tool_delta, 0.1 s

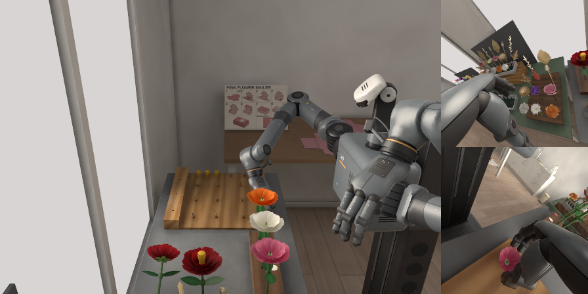R 172 855 1244, -1 100 0, 38 0 -93, 50, tips 17 13 124, 27 80 125, 6 80 125, -13 40 66. L 274 438 599, 0 100 0, 80 1 60, 96, tips 17 13 122, 29 -106 123, 6 -107 125, -18 -107 121. Base. Camera 910, 0 42 91, 100 1 0

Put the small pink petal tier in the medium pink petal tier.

R500500500500500500496t500503500i500500500m500500500r500500499 B500500500
